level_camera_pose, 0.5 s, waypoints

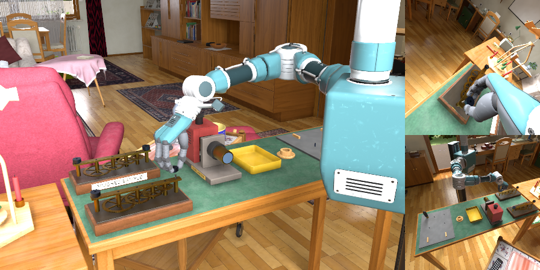R -84 443 990, 0 100 -2, -77 -1 -64, 18, tips 16 27 124, 24 60 125, 6 61 125, -10 42 56, -22 42 51. Base. Camera 553, 0 34 94, 100 1 0
R479611498500600498423499436018t500500500i500500500m500500500r500500500l500500500 B500500500

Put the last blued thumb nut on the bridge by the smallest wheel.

R480610496500600498423499436003t500508498i500497499m500497499l501500501
